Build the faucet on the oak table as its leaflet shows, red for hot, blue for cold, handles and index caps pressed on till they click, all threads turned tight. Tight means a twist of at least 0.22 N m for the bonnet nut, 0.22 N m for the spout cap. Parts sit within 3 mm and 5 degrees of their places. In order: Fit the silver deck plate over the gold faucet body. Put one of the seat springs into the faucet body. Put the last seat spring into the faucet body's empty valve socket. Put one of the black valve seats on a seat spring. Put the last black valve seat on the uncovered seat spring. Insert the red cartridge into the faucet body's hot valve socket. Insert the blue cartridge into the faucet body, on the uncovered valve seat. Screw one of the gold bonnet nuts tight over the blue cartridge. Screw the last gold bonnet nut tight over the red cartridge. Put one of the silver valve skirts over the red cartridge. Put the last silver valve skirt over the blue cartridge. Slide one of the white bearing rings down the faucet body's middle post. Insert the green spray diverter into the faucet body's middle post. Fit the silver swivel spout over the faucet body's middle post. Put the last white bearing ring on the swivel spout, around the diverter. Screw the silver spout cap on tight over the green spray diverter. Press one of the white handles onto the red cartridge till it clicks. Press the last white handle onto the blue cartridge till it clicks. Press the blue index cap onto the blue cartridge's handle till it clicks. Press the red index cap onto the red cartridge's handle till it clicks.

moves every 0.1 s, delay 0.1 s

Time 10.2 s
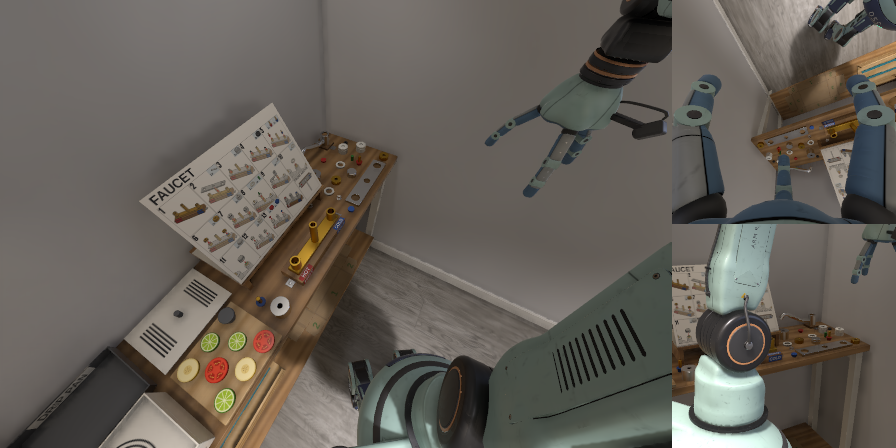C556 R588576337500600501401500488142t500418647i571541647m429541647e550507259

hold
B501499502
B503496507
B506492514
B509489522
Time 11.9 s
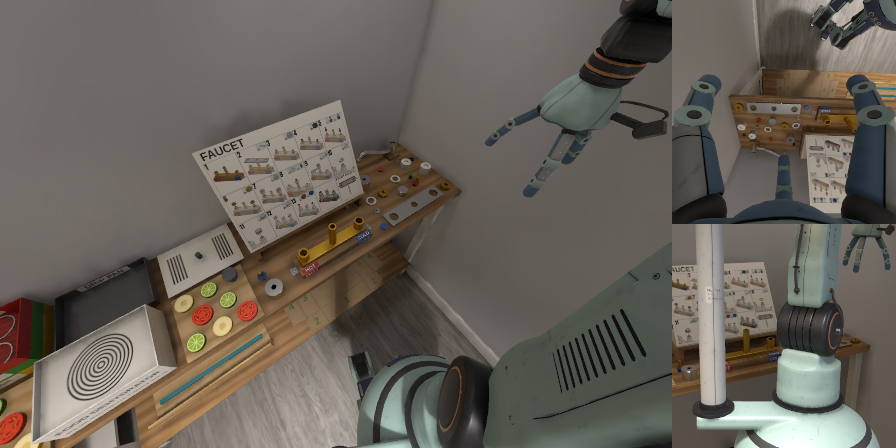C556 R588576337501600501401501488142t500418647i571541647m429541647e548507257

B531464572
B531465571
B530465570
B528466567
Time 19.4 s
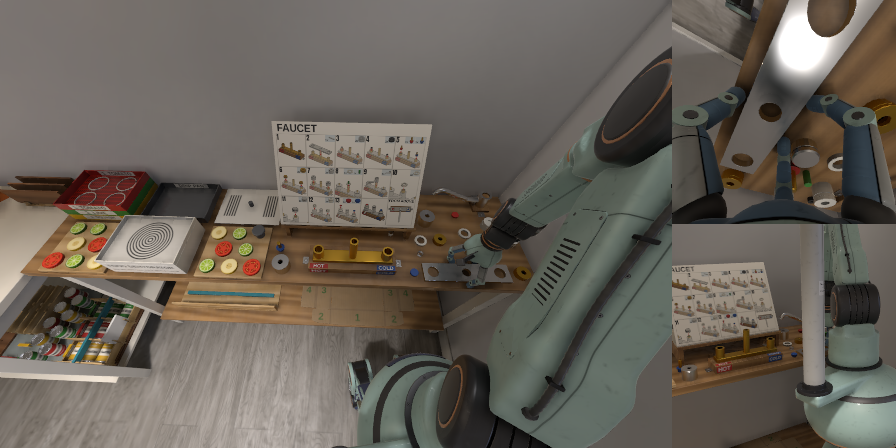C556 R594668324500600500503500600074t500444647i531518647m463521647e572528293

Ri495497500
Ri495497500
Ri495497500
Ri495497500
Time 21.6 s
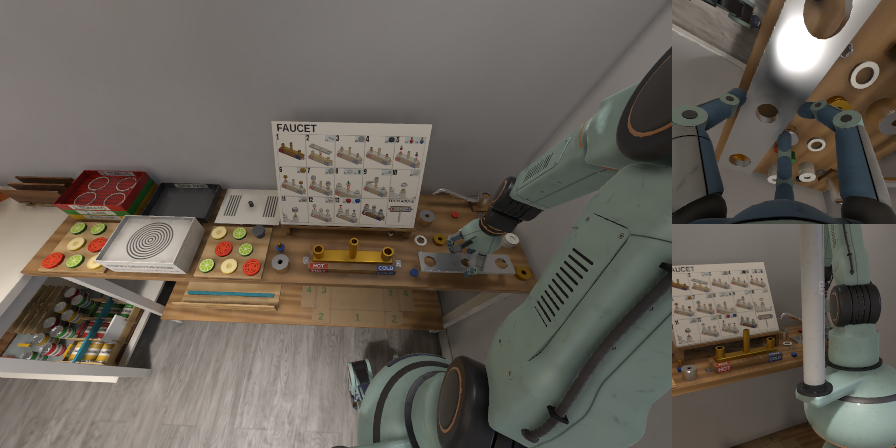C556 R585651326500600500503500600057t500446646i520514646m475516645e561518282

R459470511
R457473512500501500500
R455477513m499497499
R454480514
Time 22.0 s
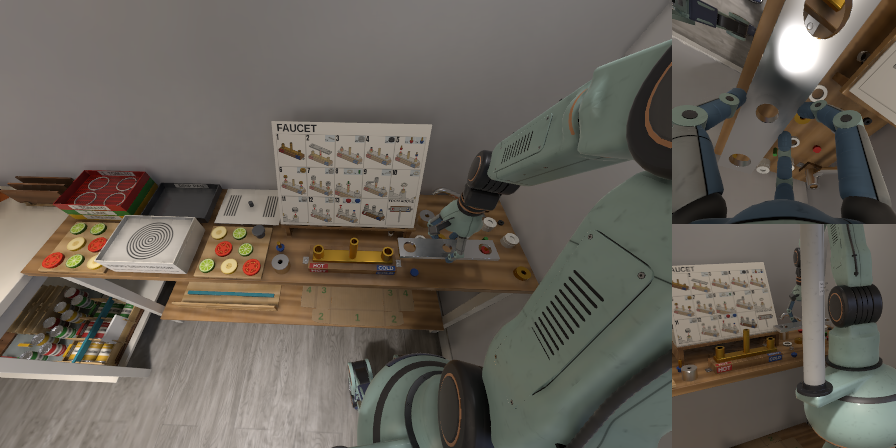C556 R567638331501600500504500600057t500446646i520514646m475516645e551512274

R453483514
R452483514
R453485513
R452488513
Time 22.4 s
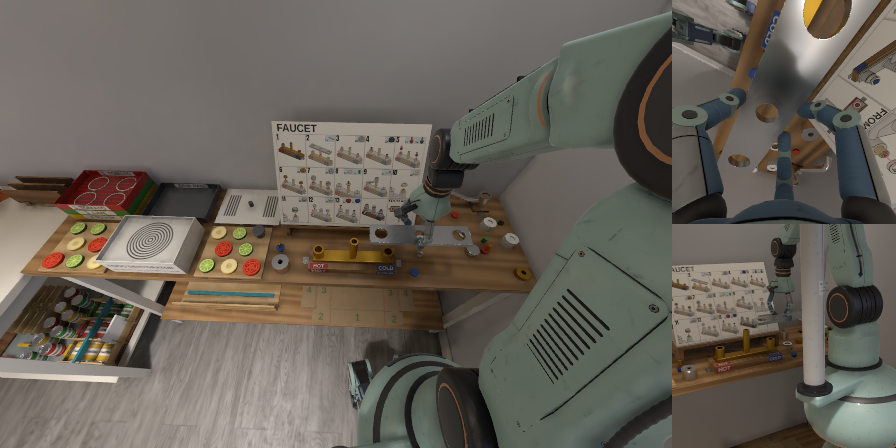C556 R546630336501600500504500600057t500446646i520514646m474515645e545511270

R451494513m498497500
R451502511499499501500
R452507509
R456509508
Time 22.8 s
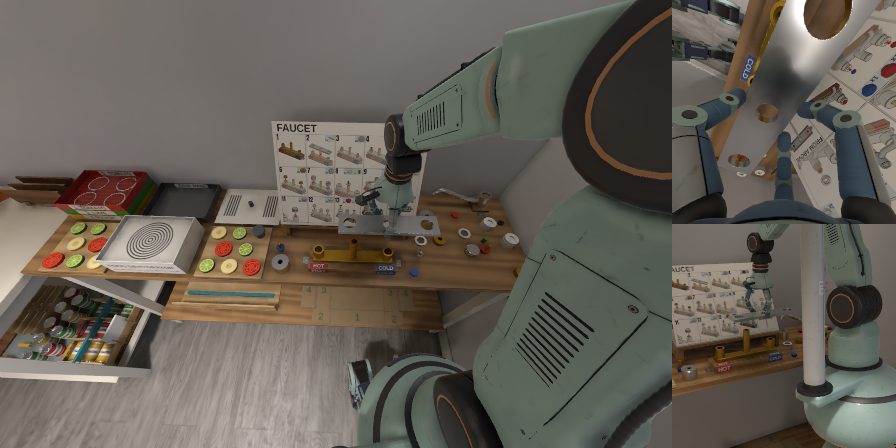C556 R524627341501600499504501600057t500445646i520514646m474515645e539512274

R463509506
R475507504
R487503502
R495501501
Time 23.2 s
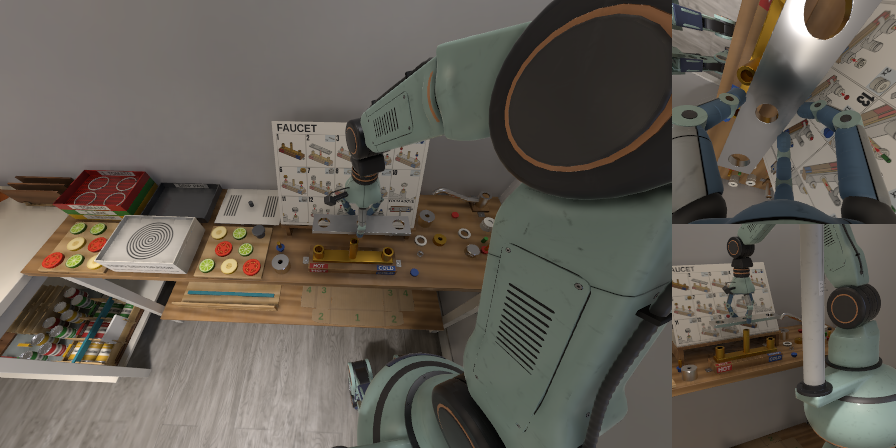C556 R509630343501600499503501600057t500445646i520514646m473515645e534516280

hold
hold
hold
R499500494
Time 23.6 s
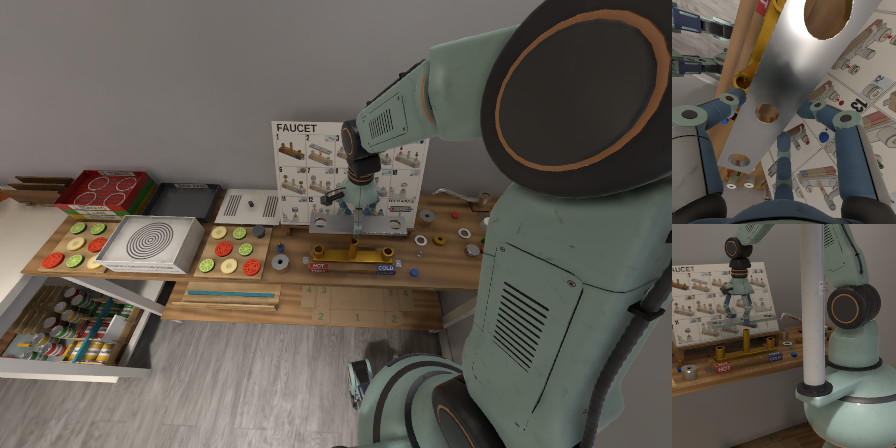C556 R507631344500600499503501600057t500445646i520514646m473515645e533516280

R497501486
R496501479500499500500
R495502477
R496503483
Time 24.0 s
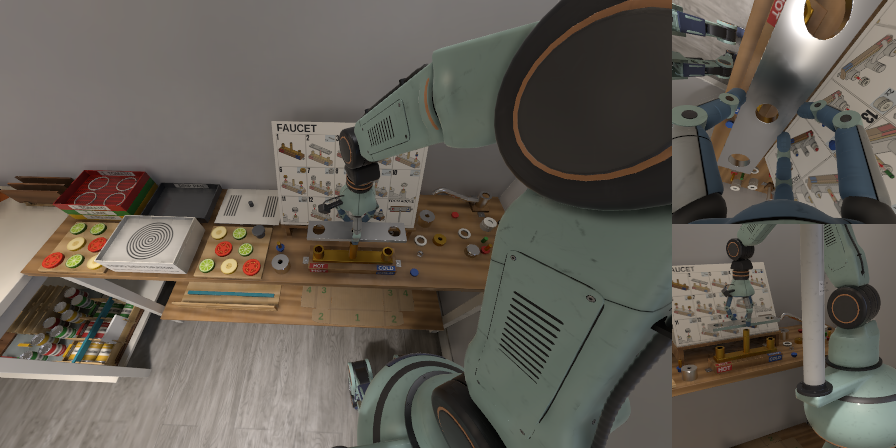C556 R506631337500600499503501600057t500445646i520514646m473515645e533514277

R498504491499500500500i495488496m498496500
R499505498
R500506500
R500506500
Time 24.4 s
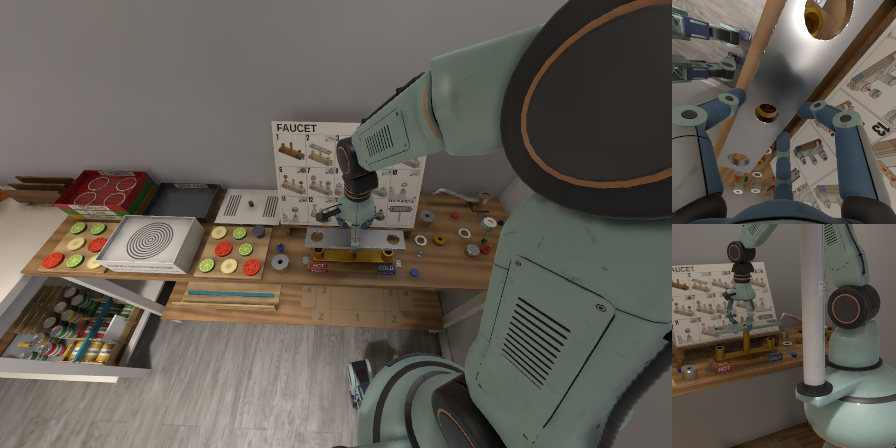C556 R505634334500600499503501600057t500445646i519514646m472515645e533514275

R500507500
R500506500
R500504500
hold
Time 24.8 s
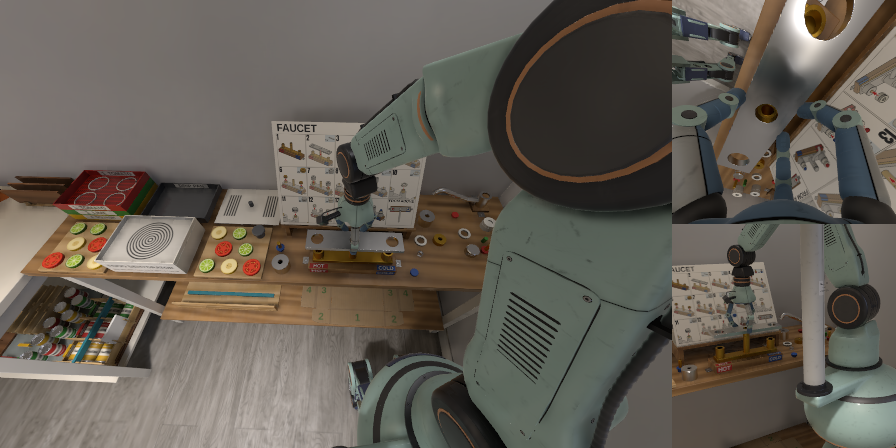C556 R505636334500600499503501600057t500445646i519514646m472515645e532515277

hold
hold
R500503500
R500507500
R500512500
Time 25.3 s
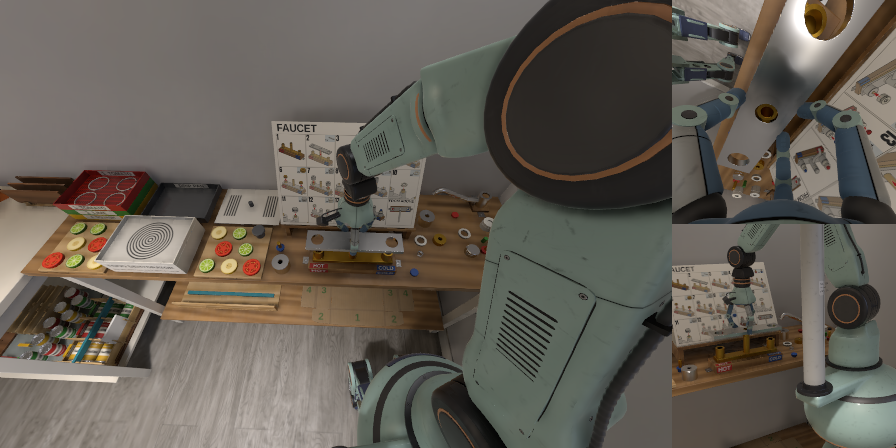C556 R505638334500600499503501600057t500445646i519514646m472515645e532515278

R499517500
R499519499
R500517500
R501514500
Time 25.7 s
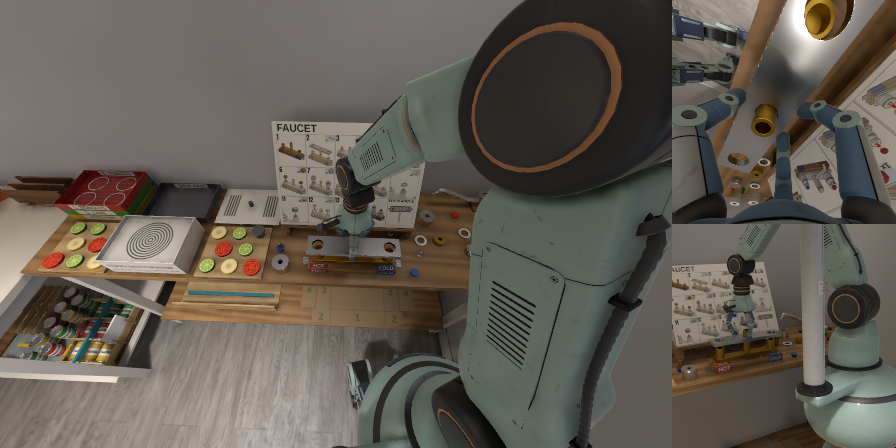C556 R505645333500600498503502600057t500445646i519514646m472515645e530517282

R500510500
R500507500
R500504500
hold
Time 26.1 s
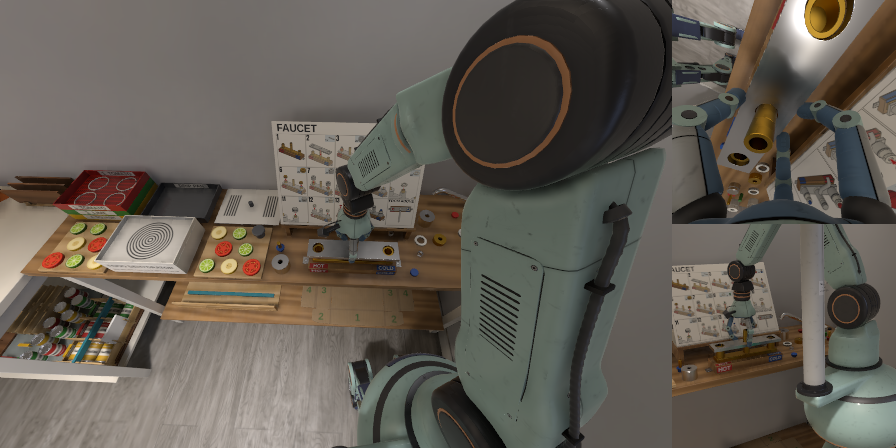C556 R505649334500600499503501600057t500445646i519514646m472514645e529519285

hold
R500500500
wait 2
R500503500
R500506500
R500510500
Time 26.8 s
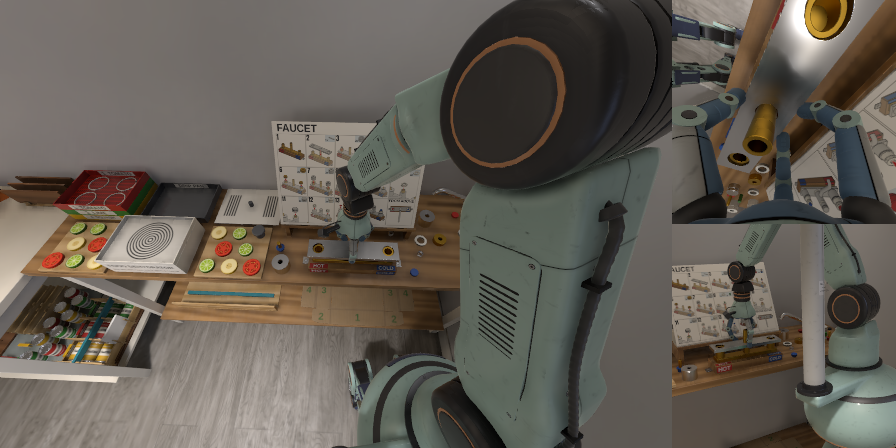C556 R505650334500600499503501600057t500445646i519514646m472514645e529520286

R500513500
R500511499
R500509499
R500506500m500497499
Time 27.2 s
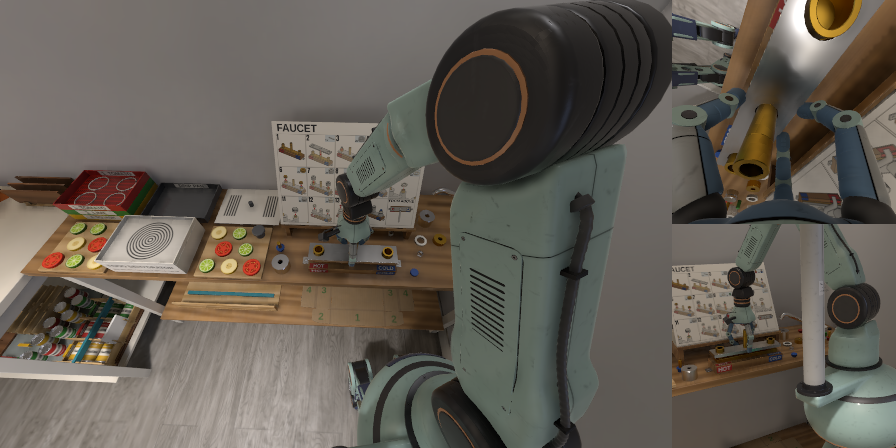C556 R505655334500600499503501600057t500445646i519514646m472514645e527522289

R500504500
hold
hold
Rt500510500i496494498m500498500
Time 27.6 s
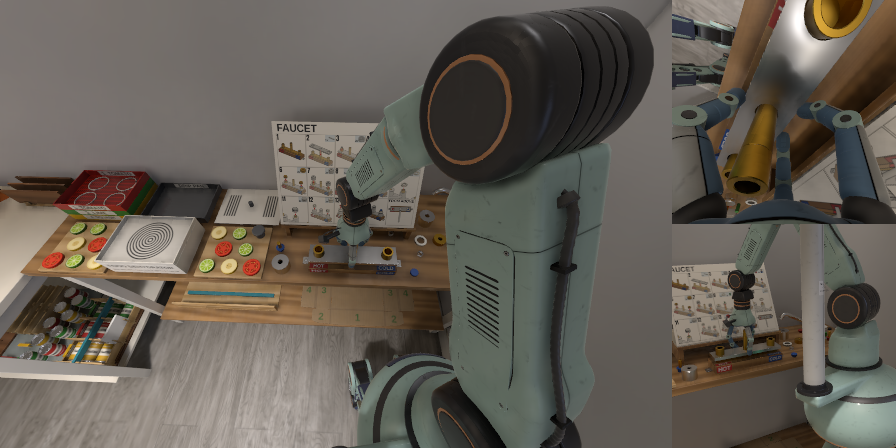C556 R505657334500600499503501600057t500445646i519514646m473514645e527523290

Rt500503500i499497499m500499500
Rt500499500i501500500m499500500
Rt500497500i503501500m497501500
Rt500495500i505502500m495502500
Rt500484500i529514500m476514501
Rt500478501i542521500m469519502
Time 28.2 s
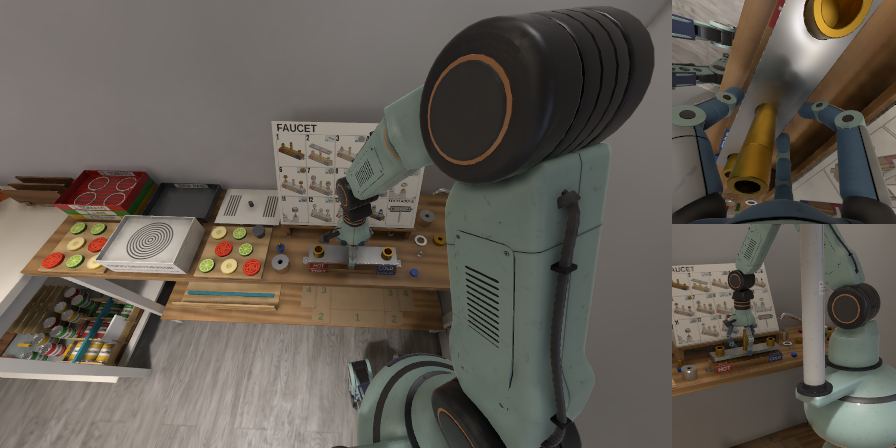C556 R505657334500600499503501600063t500442646i521516646m470516645e527523290

Rt500484501i544523500m464522501
Rt500490500i528515499
Rt500496499
hold
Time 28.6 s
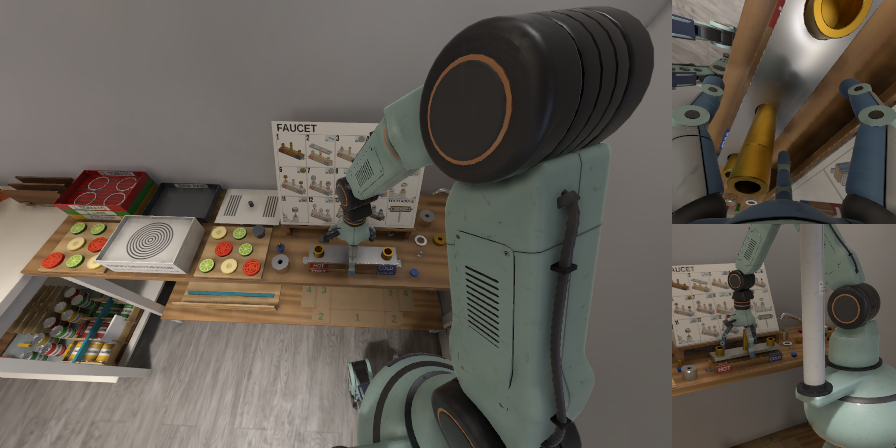C556 R505657334500600499503501600141t500420647i568540647m433539647e527523290

hold
hold
hold
hold
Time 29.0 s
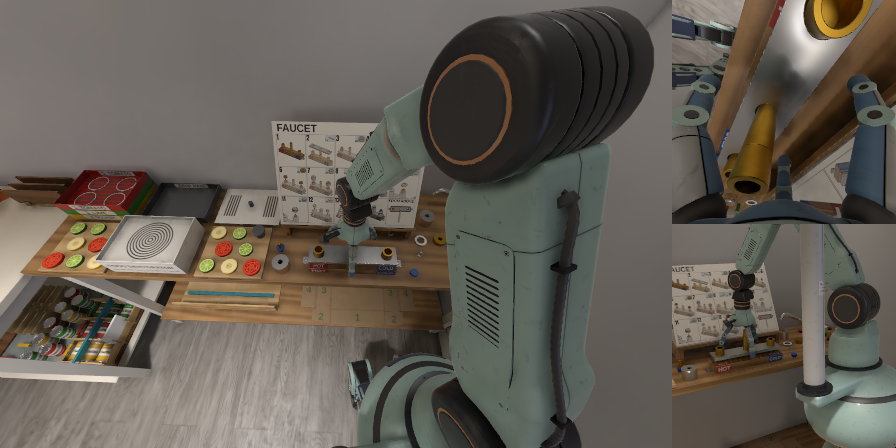C556 R505657334500600499503501600142t500418646i571541647m429541647e527523290

hold
R500499500
R500495500
R500489500
R500479500
R500469500
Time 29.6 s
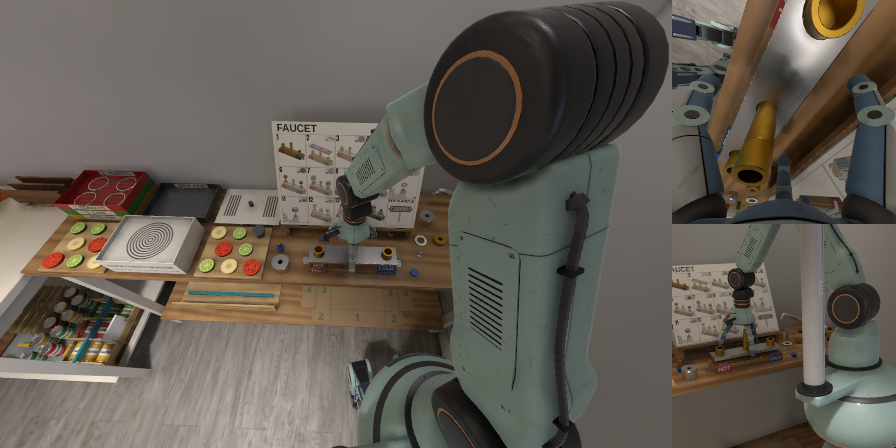C556 R505655334500600499503501600142t500418646i571541647m429541647e527522288

R500464500
R500465500
R500470501
R501476501500499499500
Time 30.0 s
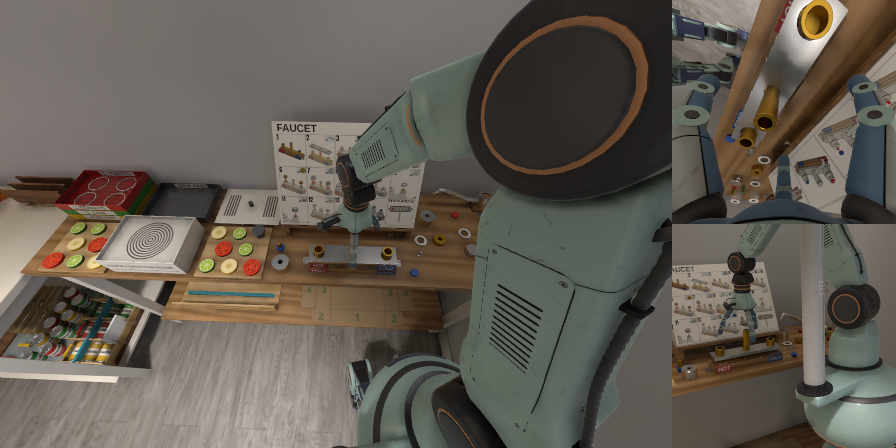C556 R505640334500600499503501600142t500418646i571541647m429541647e531516279

R506481502499496497500
R512485503499492494500
R518486504500490491500
R523487504502490488500
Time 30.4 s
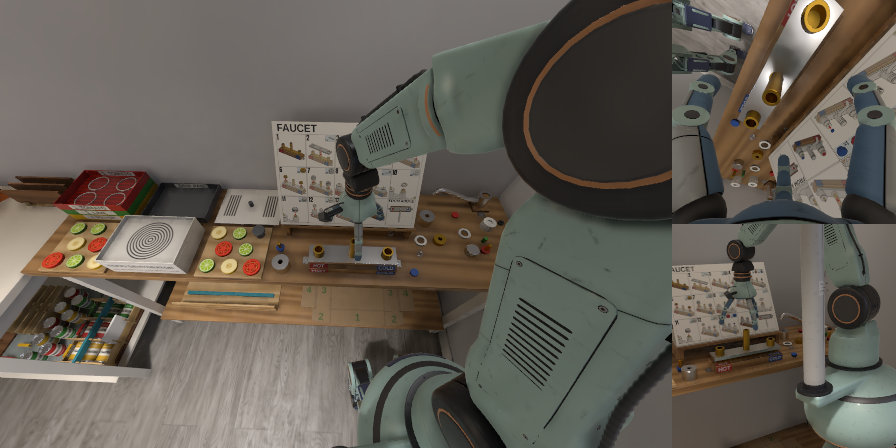C556 R508631334504600498496502600142t500418646i571541647m429541647e533513275

R527490505505491486500
R530493505508492486500
R533496505512494488500
R535499506516495491500
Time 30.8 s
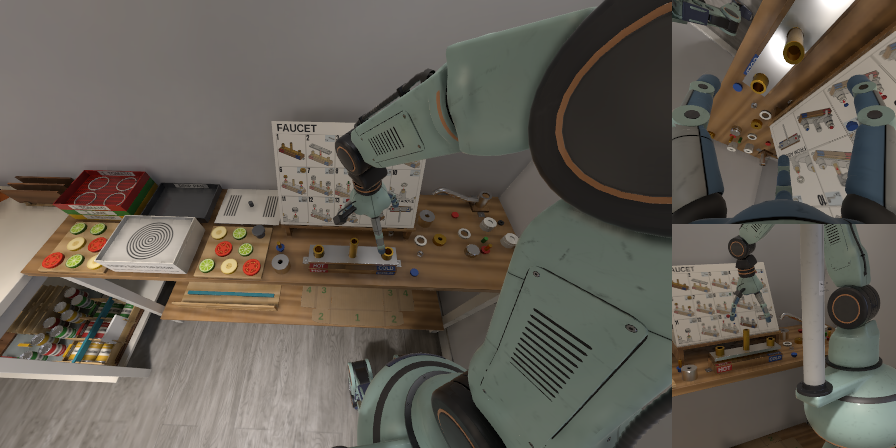C556 R520626337523597507482497598142t500418646i571541647m429541647e535512271

R536503506518496497500
R536507505518498503500
R534510504516500509500
R531512504514501514500
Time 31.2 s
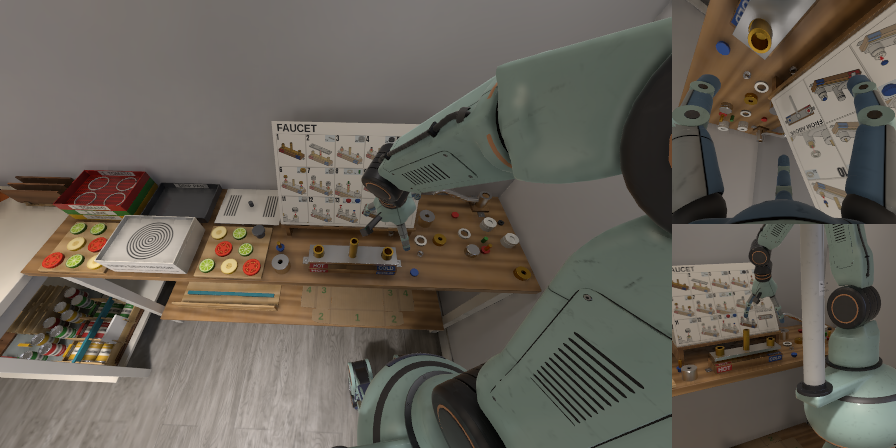C556 R536627340527591533477473594142t500418646i571541647m429541647e540508263

R528513503511502517500
R525513503509502520500
R522512503508503521500
R520511502507503522500
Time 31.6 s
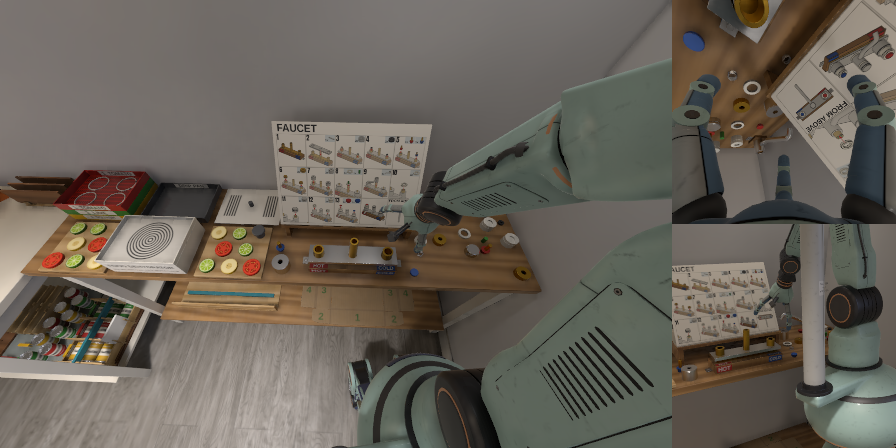C556 R548633343506588548488453588142t500418646i571541647m429541647e545508262

R516511502506502523500
R514512502507502525500
R513511503508503525500
R511510502510503524500
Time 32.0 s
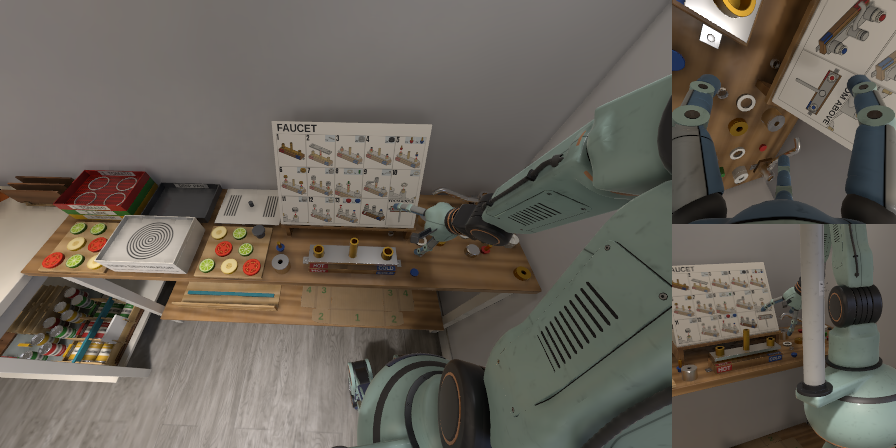C556 R554638344478580556509445583142t500418646i571541647m429541647e553511271

R508510501512502523500
R507509501514503522500
R505509501515504520500
R503509501516505518500
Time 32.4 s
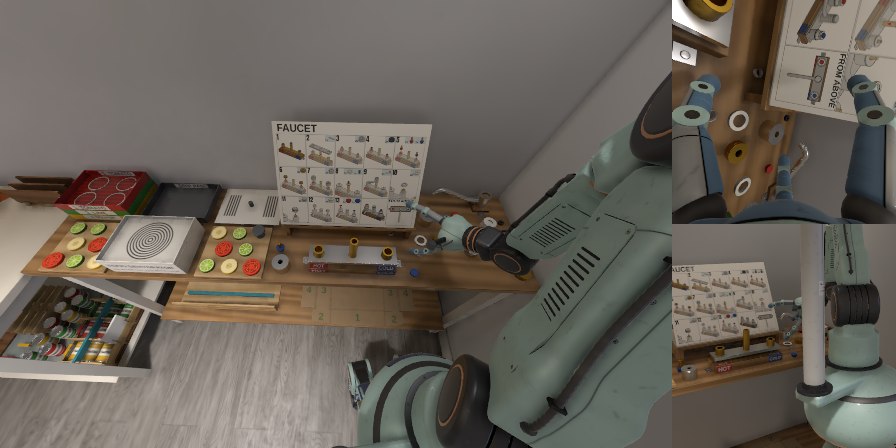C556 R558642344456558568533439573142t500418646i571541647m429541647e569522286

R502508500517506515500
R501507500517507511500
R500506499517508507500
R498506499516508503500
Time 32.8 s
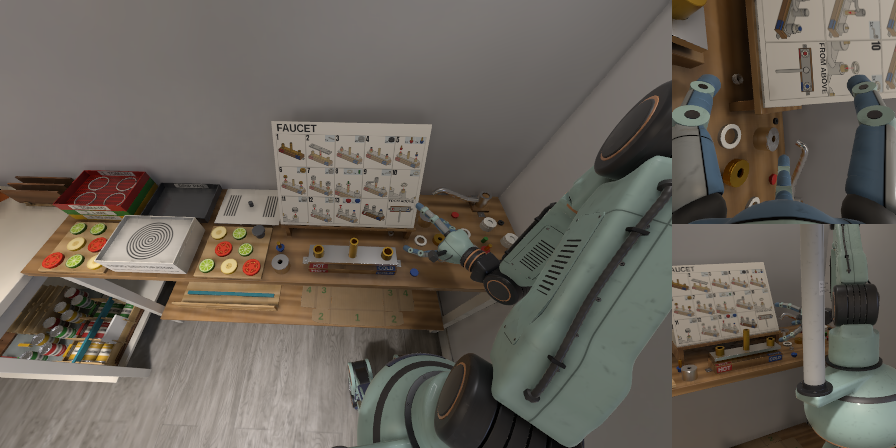C556 R559645345452529583552434554142t500418646i571541647m429541647e585540300

R498505500515508500500
R497504501514508497500
R497504499512508495500
R498504498509506495500
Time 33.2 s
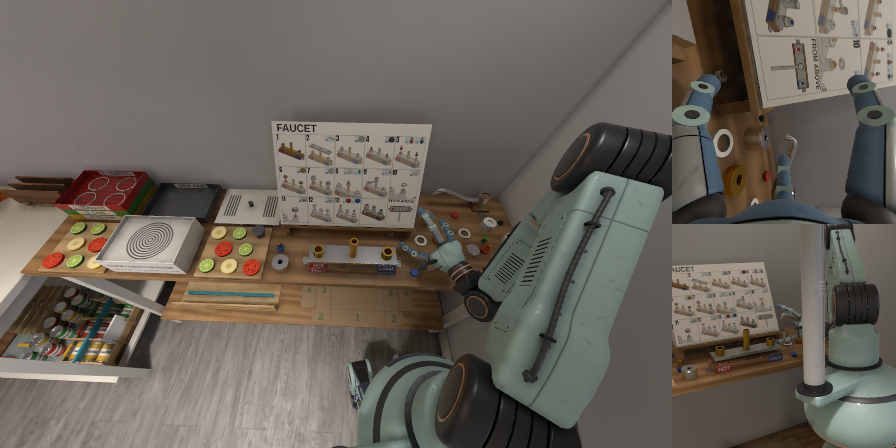C556 R558646345462508592558425531142t500418646i571541647m429541647e589558310

R499502498505504497500
hold
R500500500
hold
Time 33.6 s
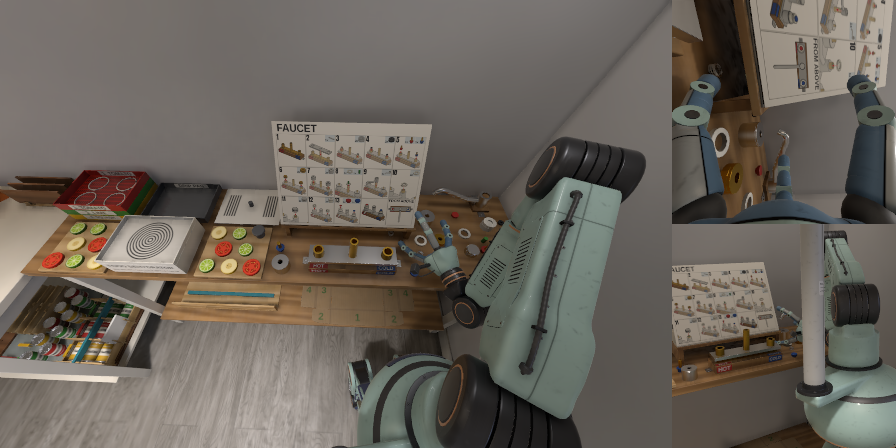C556 R558647344468502595556420520142t500418646i571541647m429541647e588565314

R500500501
R497501507
R494502514
R492502519
R491502522
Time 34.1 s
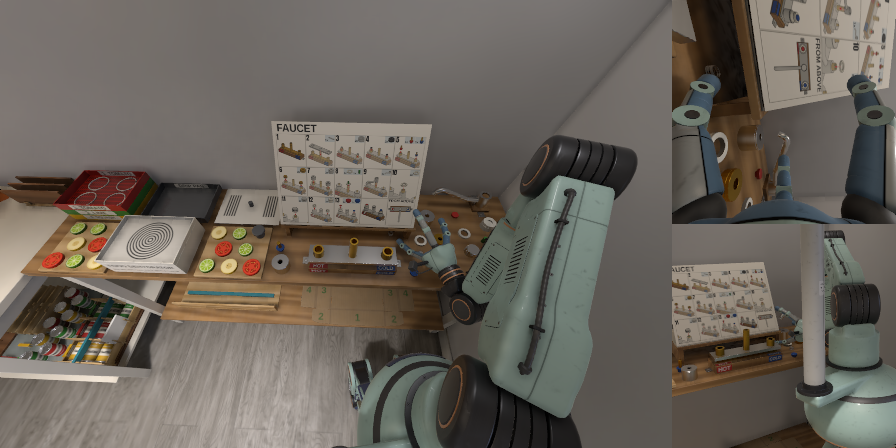C556 R557648348468502595556420520142t500418646i571541647m429541647e585565316

R491503522
R492504519
R495506512
R497507506
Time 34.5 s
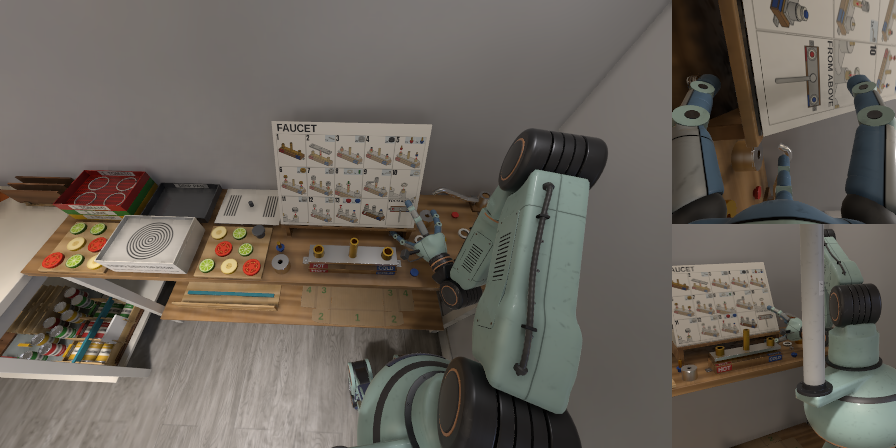C556 R553649357468502595556420520142t500418646i571541647m429541647e577564319

R500507502500500500500
R500506500
hold
Rt500495499
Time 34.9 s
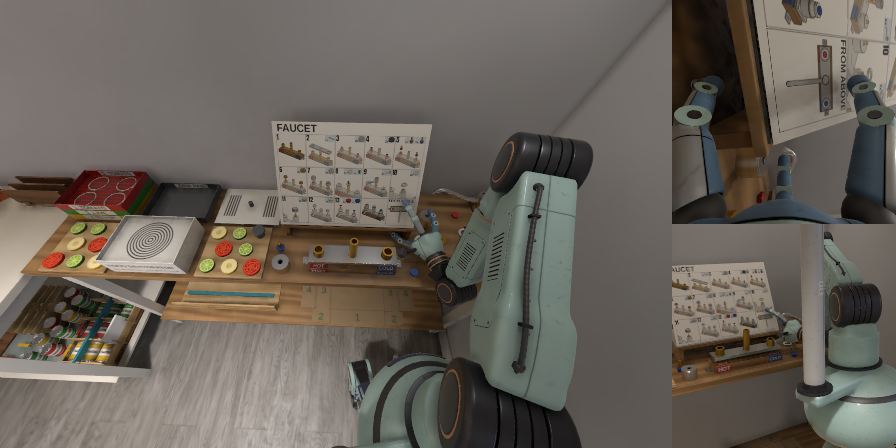C556 R552651358468501595557420520142t500422648i571541647m429541647e576567321

Rt500494498
Rt500494498
Rt500493497
R501501496t500492497
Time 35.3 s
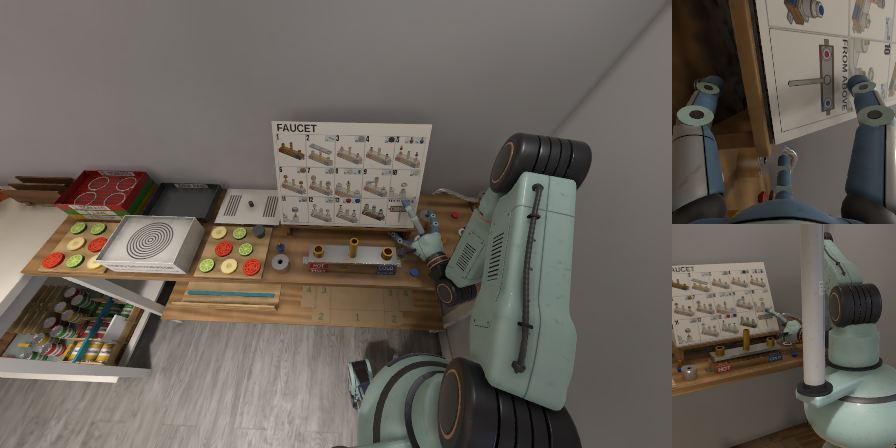C556 R552652358468502595557420520142t500422648i571541647m429541647e576567321

R503501491
R506501484t500492497
R508502480t500492497
R509502478t500492496
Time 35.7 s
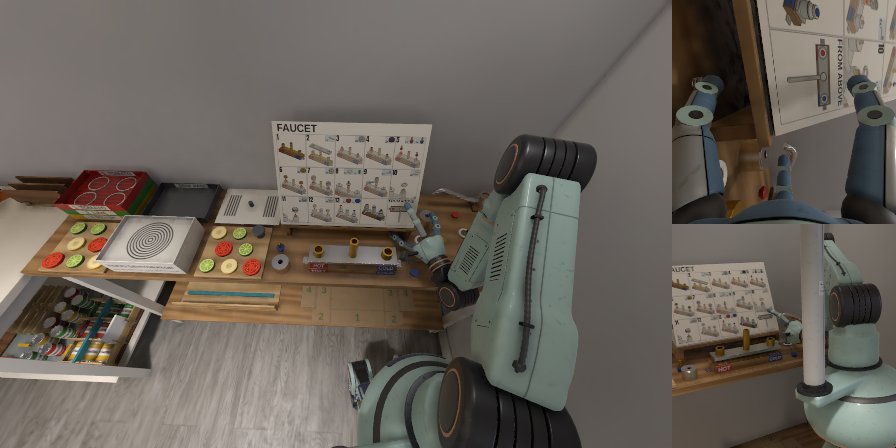C556 R554652355468501595557420520142t500420648i571541647m429541647e579568320

R509501478t500491496
R510501479t500490496
R511502481t500490496
R514501482
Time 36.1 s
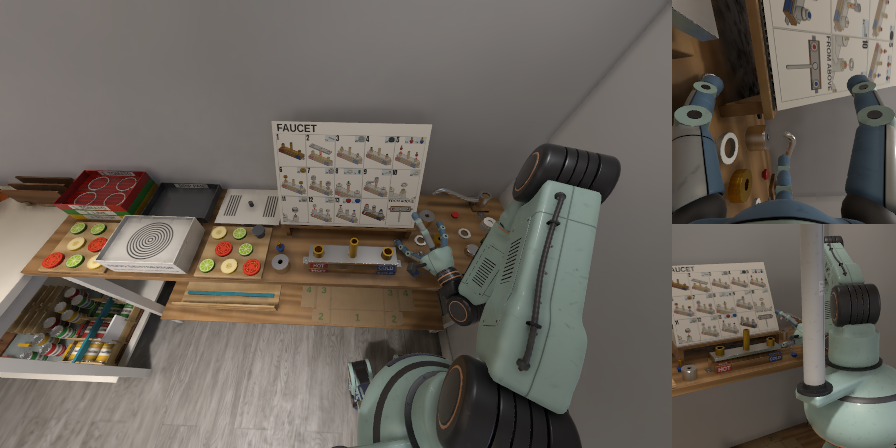C556 R558652346469502595557420520142t500418647i571541647m429541647e588570317

R516500484t500501500
R517500485t500506502
R517500485t500506503
R517500485t500504502
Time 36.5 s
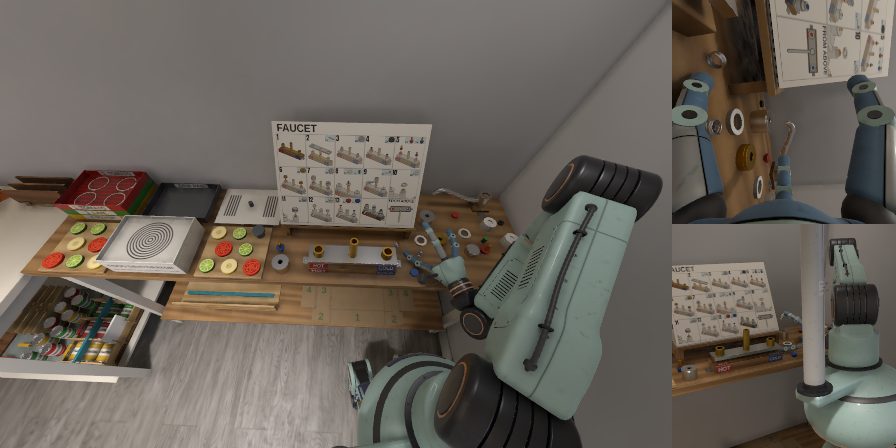C556 R564652339468502595556420520142t500414645i571541647m429541647e599571310

R517500485t500502501
R517500485
R516500486500500501500
R513499489
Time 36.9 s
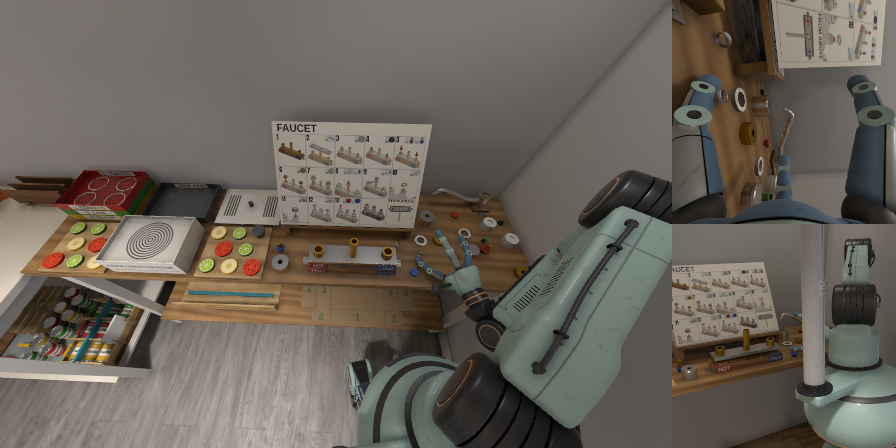C556 R572652332468502595556420520142t500418647i571541647m429541647e610571300

R508497492
R504492496
R502488499
R500486500
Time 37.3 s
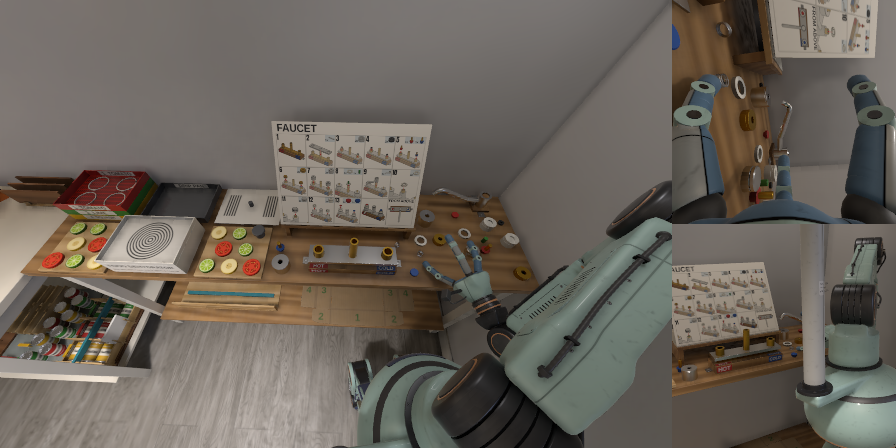C556 R576650328468502595557420520142t500418647i571541647m429541647e615569294

R500487500
R500492500
hold
hold
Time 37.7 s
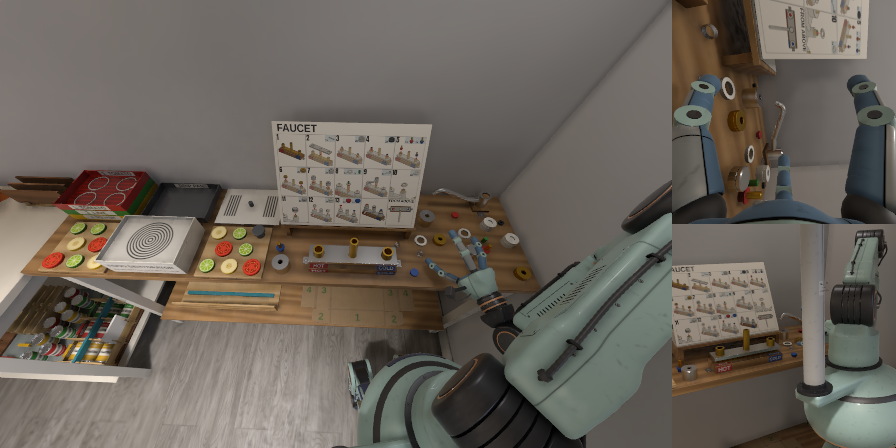C556 R576645328468502595557420521142t500418647i571541647m429541647e614563292

hold
R496500503500498499500
R492501506500497497500
R486502510499495495500
R482502513499493494500
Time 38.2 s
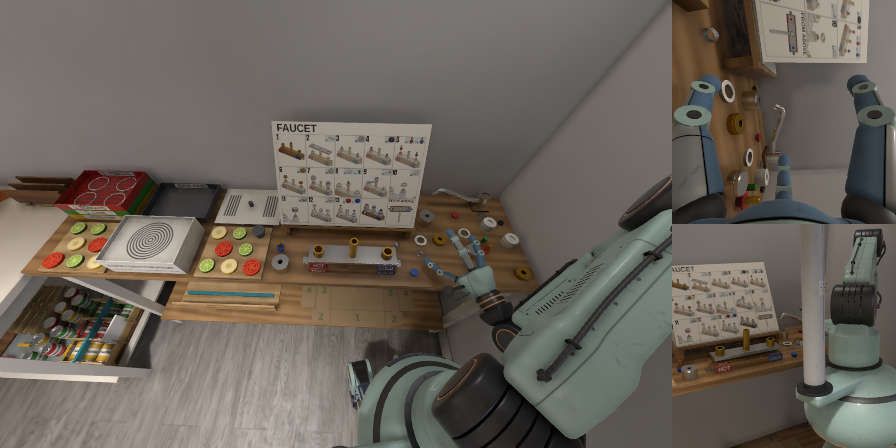C556 R574646329466503594554419522142t500418647i571541647m429541647e612562294

R480503514499493494500
R480503514499493495500
R481504512499494496500
R482504511500494496500
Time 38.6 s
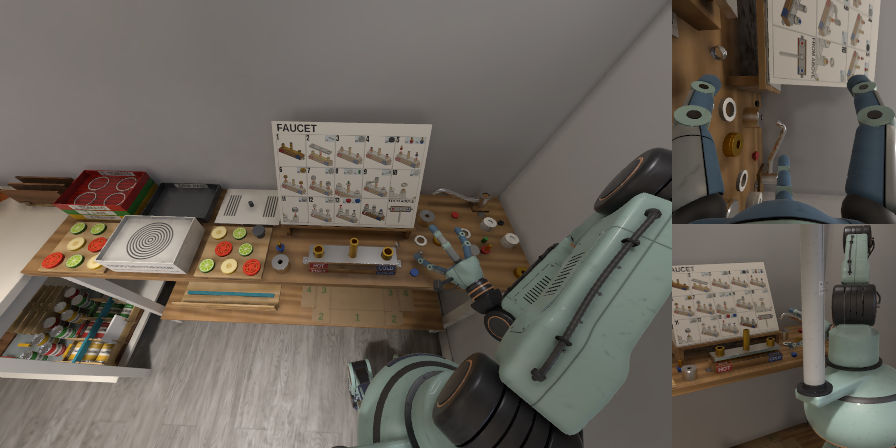C556 R566647335457507590545415528142t500418647i571541647m429541647e604559300

R483504510500494496500
R484504510500495496500
R488503508501496497500
R491502505501497498500
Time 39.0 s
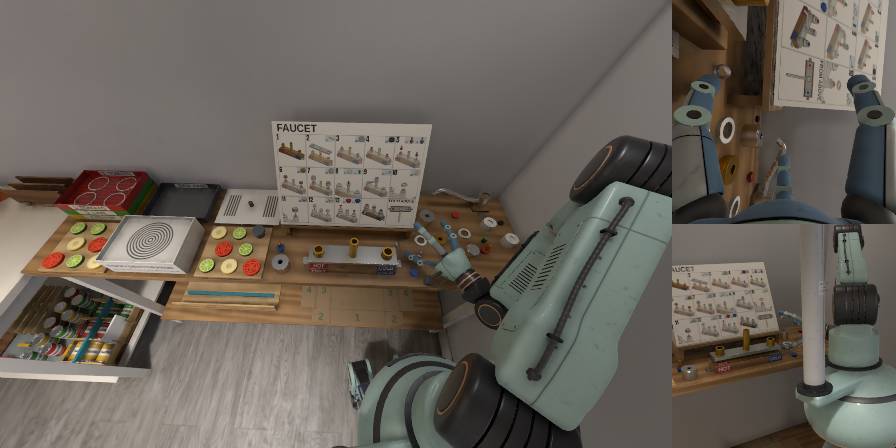C556 R558649340450510586537413531142t500418647i571541647m429541647e596559306

R496501502
hold
R500500500
hold
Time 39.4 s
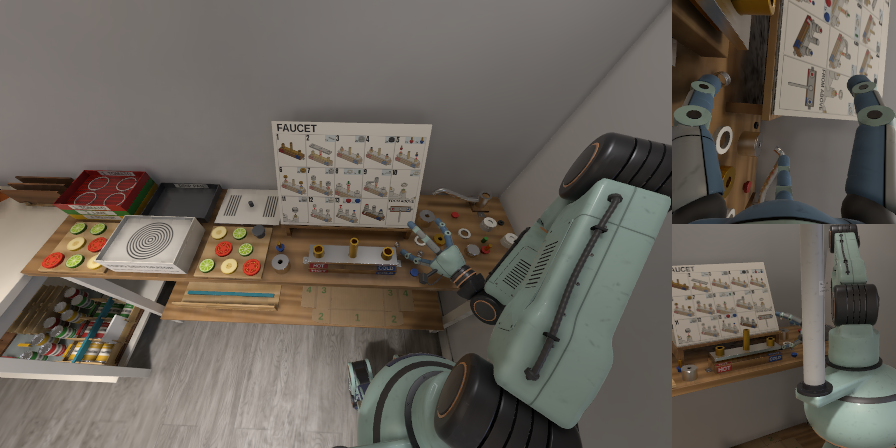C556 R555649341448510585535412532142t500418647i571541647m429541647e594559308

hold
R499502504
R497503508
R496503510
R497503510
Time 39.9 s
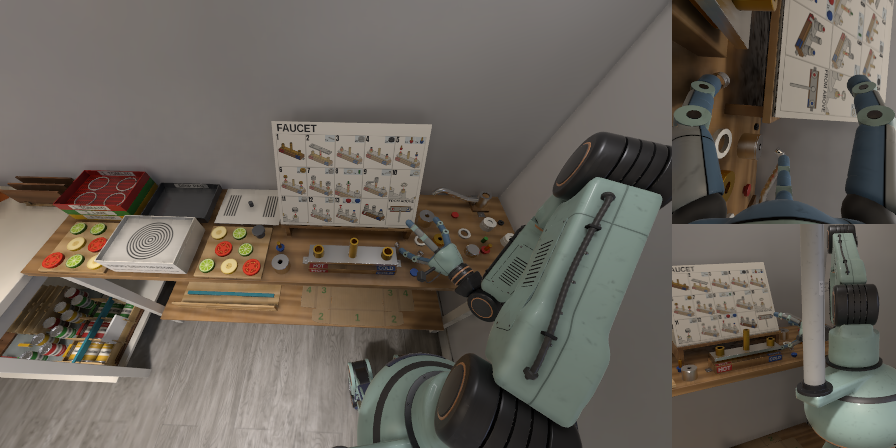C556 R555650343448510585535412532142t500418647i571541647m429541647e593559309

R497501508
R497499505
R498497504
R498496504
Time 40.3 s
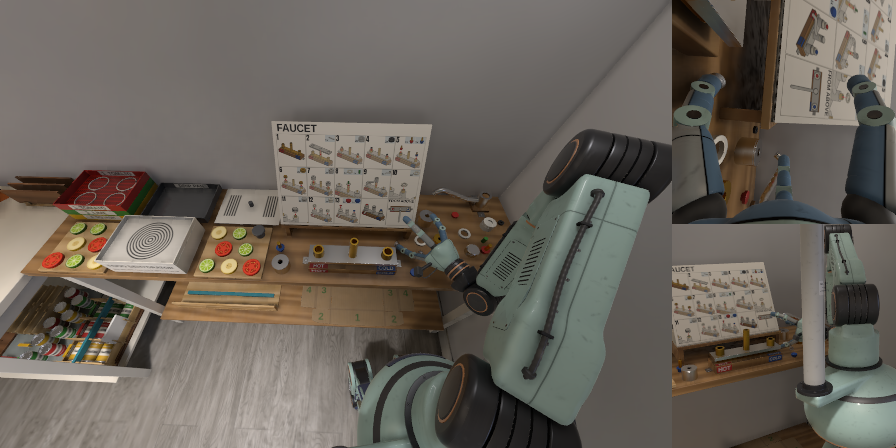C556 R553650346448510585535412532142t500418647i571541647m429541647e590559311

R498496505
R498497505
R497498505
R497499505
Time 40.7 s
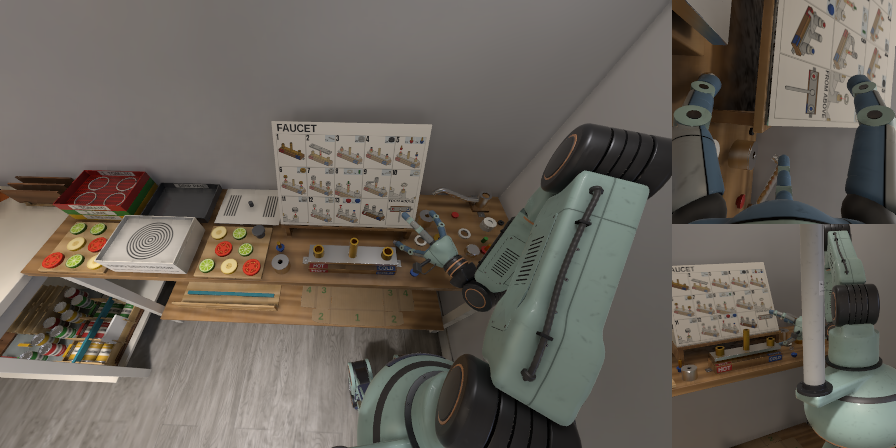C556 R552649348448510585535412532142t500418647i571541647m429541647e588557311

R498500504
R498500504
hold
hold
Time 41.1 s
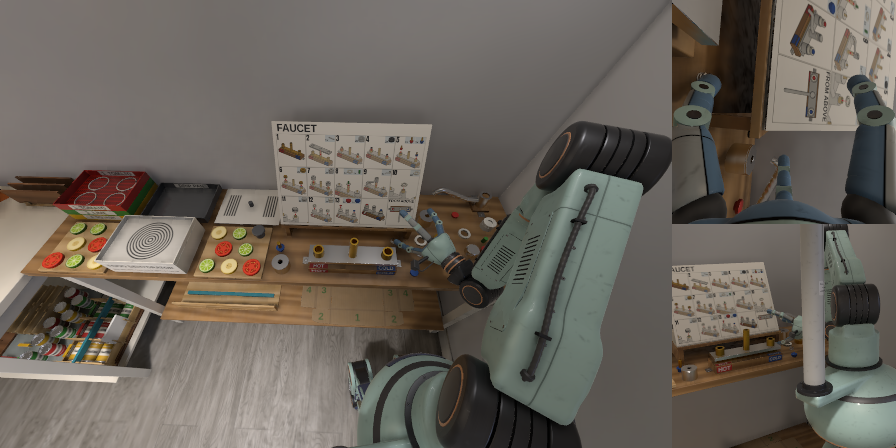C556 R551648350448510585535412532142t500418647i571541647m429541647e586557312

hold
R500498503
R500496506
R499497508
R498499509
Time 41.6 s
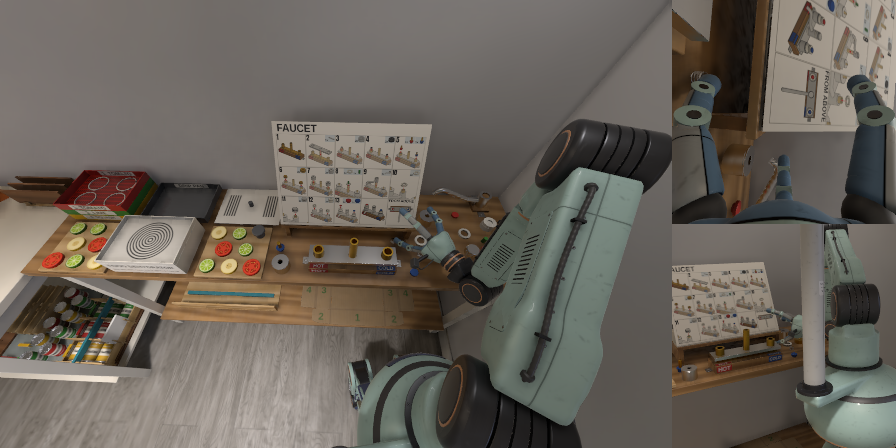C556 R551648352448510585535412532142t500418647i571541647m429541647e585556312

R498500509
R498500507
R499500504
hold
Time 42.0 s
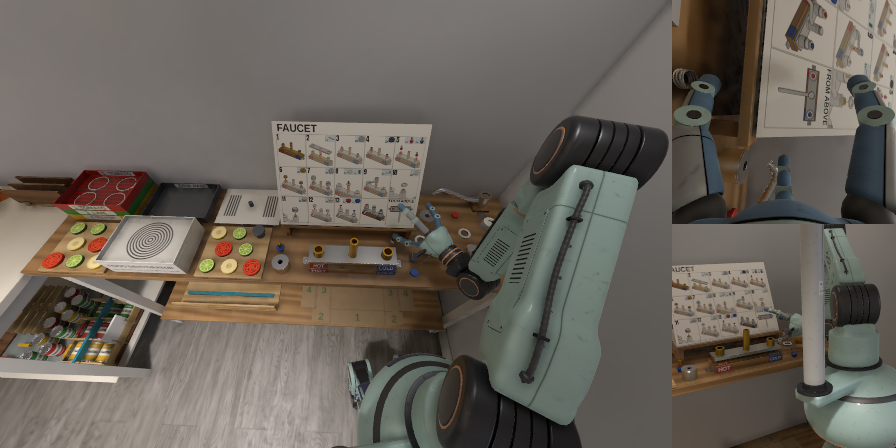C556 R550647355448510585535412532142t500418647i571541647m429541647e582555312

hold
R496501500
R493502501
R494504500
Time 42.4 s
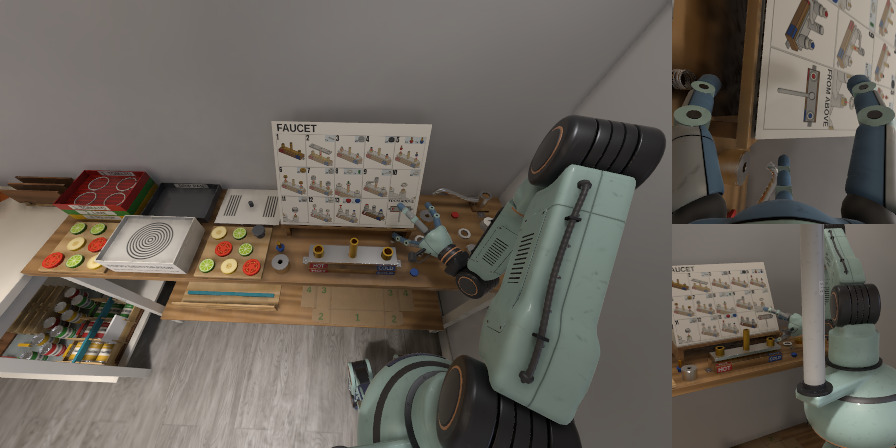C556 R550647356448510585535412531142t500418647i571541647m429541647e581555313

R497505499
R499504499
R501503499
hold
